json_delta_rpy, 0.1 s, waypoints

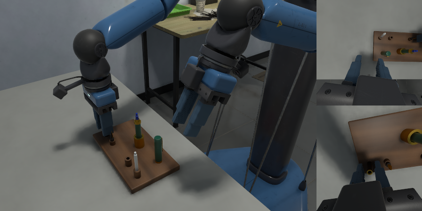R 597 -107 45, 0 0 -100, 4 100 0, 27. L 521 128 158, 42 -9 -90, -20 -98 0, 36. Base. Camera 806 441 473, -48 -69 -54, -81 59 -3

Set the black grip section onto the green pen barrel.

{"right": {"position": {"x": -0.4, "y": -0.1, "z": -0.1}, "rotation": {"roll": 0.1, "pitch": -0.3, "yaw": -0.1}, "grip": 0.00}, "left": {"position": {"x": -0.1, "y": 0.0, "z": 0.0}}, "base": {"forward": 0.5, "left": 0.2, "turn_left": 0.0}}
